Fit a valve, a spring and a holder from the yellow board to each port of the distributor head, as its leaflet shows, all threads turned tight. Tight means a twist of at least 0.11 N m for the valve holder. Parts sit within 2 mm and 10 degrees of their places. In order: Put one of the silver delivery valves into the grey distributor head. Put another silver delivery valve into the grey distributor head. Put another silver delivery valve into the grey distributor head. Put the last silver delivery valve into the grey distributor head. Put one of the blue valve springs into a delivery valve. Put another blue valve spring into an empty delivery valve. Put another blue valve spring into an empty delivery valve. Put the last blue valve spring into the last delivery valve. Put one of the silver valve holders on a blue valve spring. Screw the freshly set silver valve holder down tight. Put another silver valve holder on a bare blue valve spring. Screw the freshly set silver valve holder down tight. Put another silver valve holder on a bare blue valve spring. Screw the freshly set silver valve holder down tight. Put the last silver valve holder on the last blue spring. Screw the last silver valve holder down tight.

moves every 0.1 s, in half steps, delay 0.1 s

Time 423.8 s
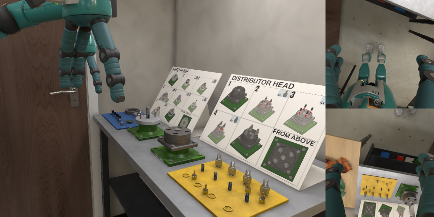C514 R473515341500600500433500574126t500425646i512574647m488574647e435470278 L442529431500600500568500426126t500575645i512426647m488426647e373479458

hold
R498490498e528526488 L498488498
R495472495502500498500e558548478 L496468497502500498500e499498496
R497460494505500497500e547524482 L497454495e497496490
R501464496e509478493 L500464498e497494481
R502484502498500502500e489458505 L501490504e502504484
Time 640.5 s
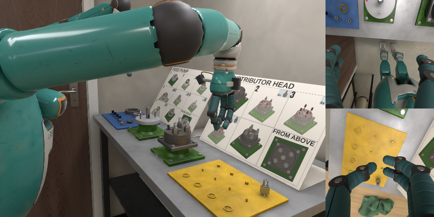C514 R542551406500600500558500582013t500484644i512515646m488514646e503496343 L461522484500600500548501412126t500575645i512426647m488426647e398483519

R553520449500392498500
R551522448500392498500
R549522450500394498500
R548524452499396498500
R548528454499398498500e502516500
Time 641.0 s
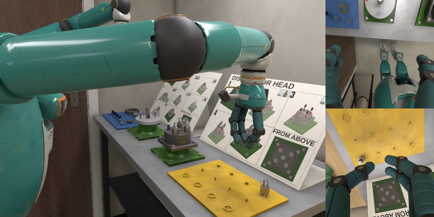C514 R556557392499600500464499593018t500482645i512517646m488517646e503501339 L461522484500600500548501412126t500575645i512426647m488426647e398483519

R542538461500404498500e503518503
R532550468500414498500e504524501
R521552480500438498500e502526500
R511546488500470498500e500524502
R505532495e500516500
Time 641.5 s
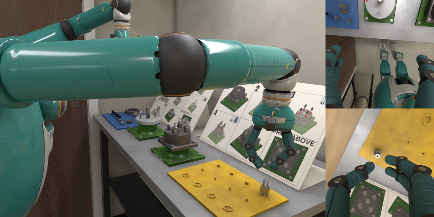C514 R565568382499600500408499539018t500482645i512517646m488517646e504507340 L461522484500600501548501412126t500575645i512426647m488426647e399484519

hold
hold
hold
hold
hold
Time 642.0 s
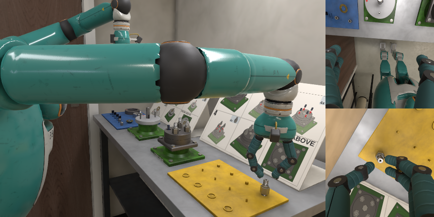C514 R566572382500600500407500536018t500482645i512517646m488517646e504509340 L461521484500600501548501412126t500575645i512426647m488426647e399483519

R500512502500498500500
R501524506
R501528504
R501522502
R500514500
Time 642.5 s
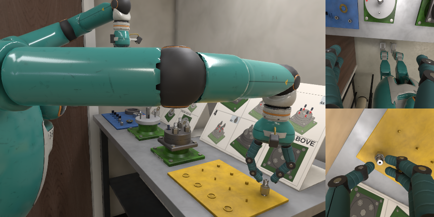C514 R566576382500600500406500535018t500482645i512517646m488517646e504511341 L461522484500600500548501412126t500575645i512426647m488426647e399483519

hold
hold
hold
Rt500505500i500496500m500496500
hold
Rt500505500i500496500m500495500
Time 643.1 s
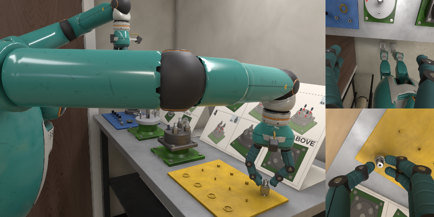C514 R566578382500600500406500535014t500484646i512516646m488515646e504512341 L461522484500600501548501412126t500575645i512426647m488426647e399483519

Rt500505500i500496500m500495500
Rt500505500i500496500m500495500
Rt500505500i500496500m500495500
Rt500499500i500501500m500495500
Rm500495500
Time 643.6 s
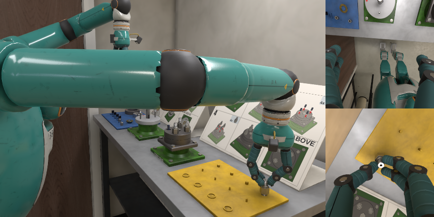C514 R566578382500600500406500535004t500490646i512512647m488509647e504512341 L461521484500600501548501412126t500575645i512426647m488426647e399483519

Rt500504499i500497499m500499500
Rt500508497i500494498m500498498
Rt500509497i500493498m500498498
Ri500493497
Ri500492498
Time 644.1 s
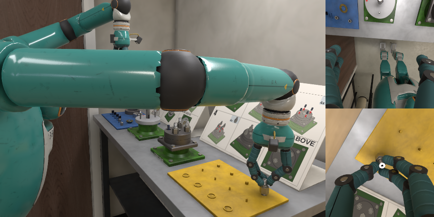C514 R566578382500600500406500535000t500492645i512513647m488504645e504512341 L461522484500600500548501412126t500575645i512426647m488426647e399483519

R500498500t500505498i500492497
R502496500
R502492500t500503499i500493498m500501501
R500486500
R500482500t500502499i500494498
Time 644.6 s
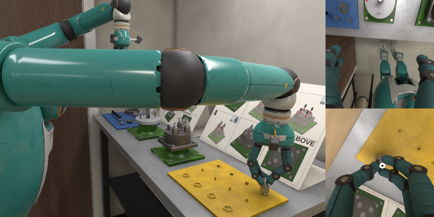C514 R566577382500600500406500535000t500492645i512512647m488505645e504512341 L461522484500600501548501412126t500575645i512426647m488426647e399483519

R500486500m500501500
R500494500
Ri500495498
hold
hold
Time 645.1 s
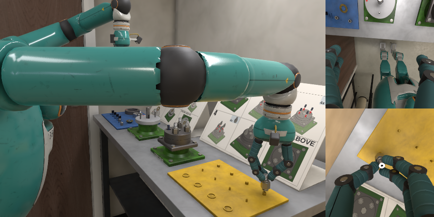C514 R566574382500600500406500535001t500491646i512512647m488506646e504511341 L461522484500600501548501412126t500575645i512426647m488426647e399483519

R492470508
R481444520500498500500
R459438542500494500500
R440452562500486502500
R431460574500466502500e498474510
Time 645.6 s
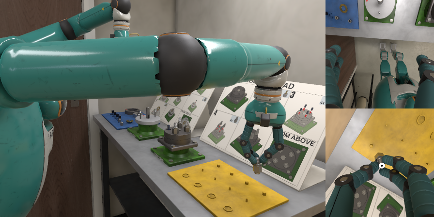C514 R560564389500600500405500532001t500491646i512512647m488506646e504506340 L461521484500600501548501412126t500575645i512426647m488426647e399483519

R428464578500444502500e498476518
R428466578501434502500e498480526
R429466576501434502500t500504499i500494498
R427466575499434504500
R428466578499434504500
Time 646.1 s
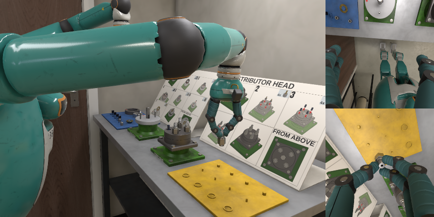C514 R541555410498600500402498481001t500491646i512512647m488506646e504501345 L461521484500600501548501412126t500575645i512426647m488426647e399483519

R428466580500432502500
R428468578500434502500
R426474577499434504500e489484565
R426478579499434504500e484484570
R426488579498434501500e481492574
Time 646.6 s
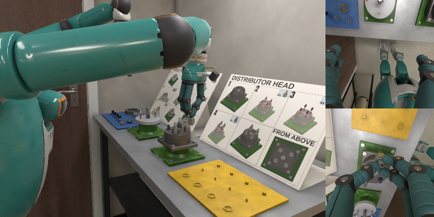C514 R522547431496600497432495427001t500491646i512512647m488506646e502497361 L461522484500600501548501412126t500575645i512426647m488426647e399483519

R431494576498438501500e477496573
R445508559500458502500
R462512540502482500500
R481510518
R495504505500500500500
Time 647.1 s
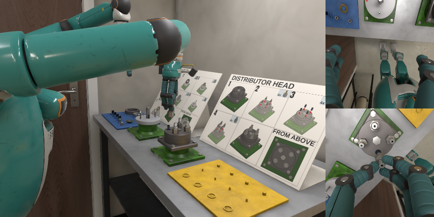C514 R508547447496600494464493407001t500491646i512512647m488506646e497497377 L461522484500600501548501412126t500575645i512426647m488426647e399483519

hold
hold
R500510502500500502500
R497520503501500504500
R497526503
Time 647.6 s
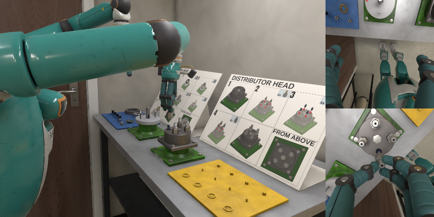C514 R507549447495600494464493407001t500491646i512512647m488506646e497498378 L461521484500600501548501412126t500575645i512426647m488426647e399483519

R500522502500502502500
R500518500
R500512500
R500514500
R500518500
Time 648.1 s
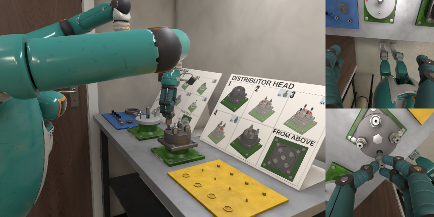C514 R507554448494600494463492407001t500491646i512512647m488506646e498501378 L461521484500600501548501412126t500575645i512426647m488426647e399483519

R500520500
R500518500
hold
R500502500
hold
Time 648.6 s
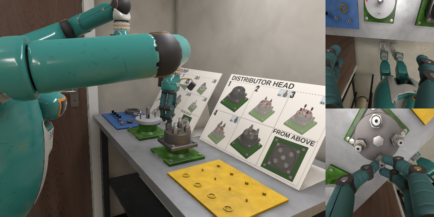C514 R507558448494600494463492407001t500491646i512512647m488506646e498503378 L461521484500600501548501412126t500575645i512426647m488426647e399483519

hold
R502500500506548493500t500504498m500499499e506492483
R504500499509598486500i500493497
R504500499507618489500m500499500
R504502501500618498500t500505498i500492497m500499500e501492494
R504500501500618502500t500506497m500498500
